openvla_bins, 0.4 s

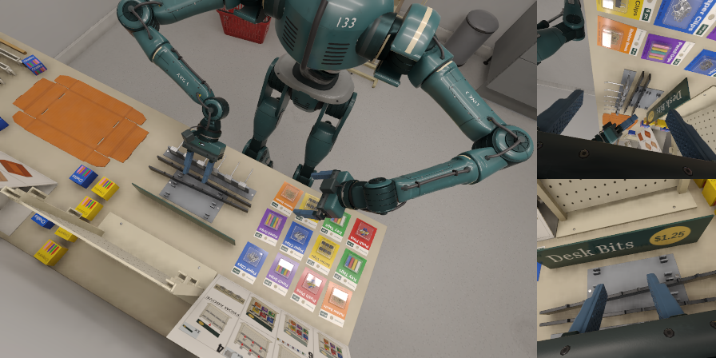R -220 -14 833, -36 86 37, -90 -42 9, 54. L 106 40 748, -63 3 77, -45 80 -40, 110. Base. Camera 878, 9 -40 -91

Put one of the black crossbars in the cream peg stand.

126 138 141 128 127 126 116 128 128 128 128 128 128 255 128 128 128
